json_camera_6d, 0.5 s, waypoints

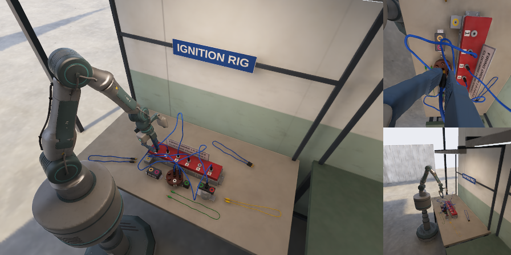R -197 114 1170, 23 72 66, 63 -63 47, 12. Base. Camera 1179, 2 -70 -71
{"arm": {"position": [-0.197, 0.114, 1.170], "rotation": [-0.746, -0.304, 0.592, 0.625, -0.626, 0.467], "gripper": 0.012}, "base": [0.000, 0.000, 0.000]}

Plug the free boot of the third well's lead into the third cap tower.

{"arm": {"position": [-0.201, 0.173, 1.214], "rotation": [-0.511, -0.246, 0.824, 0.818, -0.432, 0.379], "gripper": 0.000}, "base": [0.000, 0.000, 0.000]}
